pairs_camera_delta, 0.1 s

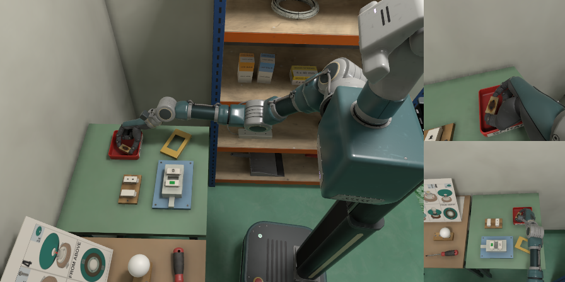R -321 23 1158, -35 90 25, -87 -41 28, 26, tips 15 20 125, 15 76 126, 6 45 62, -10 43 56, -22 42 50. Camera 992, 2 -59 -81

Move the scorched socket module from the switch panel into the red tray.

position x=+0 y=-2 z=-2 grip=+2 thumb thumb_x=+0 thumb_y=-2 thumb_z=+0 index index_x=+0 index_y=+1 index_z=+0 middle middle_x=+0 middle_y=+0 middle_z=-1 ring ring_x=+0 ring_y=+0 ring_z=+0 little little_x=+0 little_y=+0 little_z=+0
